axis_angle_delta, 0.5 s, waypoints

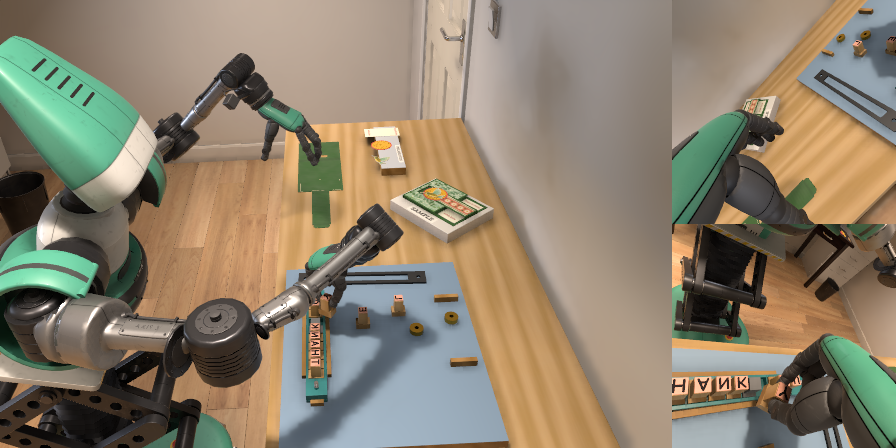R 505 -36 112, 0 1 -100, -83 56 1, 5, tips 15 34 124, 16 62 125, 7 45 63, -10 43 56, -22 42 51. L 435 316 231, 1 0 -100, -97 25 0, 96, tips 15 12 123, 21 -106 124, 4 -106 125, -13 -107 122, -28 -104 102. Base. Camera 511 -934 899, 2 83 -56, 100 -4 -3

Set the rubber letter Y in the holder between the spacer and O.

right position: -2.6 2.0 0.4; rotation: 0.00 -0.01 1.00 34.0; gripper: 0.0; thumb: 0.1 0.9 -0.3; index: 0.1 -1.0 -0.4; middle: 0.0 0.0 0.0; ring: 0.0 -0.1 0.1; little: 0.0 0.0 0.0
left position: 0.0 0.0 0.0
base: 0.0 0.0 0.0
